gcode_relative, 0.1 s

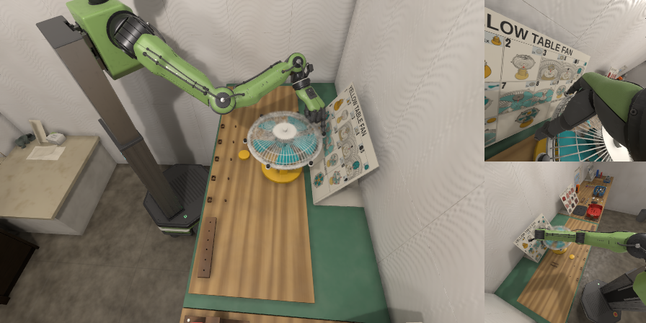R 452 -638 209, -10 -10 -99, -9 -99 11, 68, tips 41 -8 122, 15 105 124, 6 44 74, -10 40 66. Base. Camera -168 -1028 887, 35 50 -79, 76 -64 -7

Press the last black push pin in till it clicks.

G91 G1 X0.6 Y-0.1 Z1.2 A0.0 B0.2 C0.0 S67.7
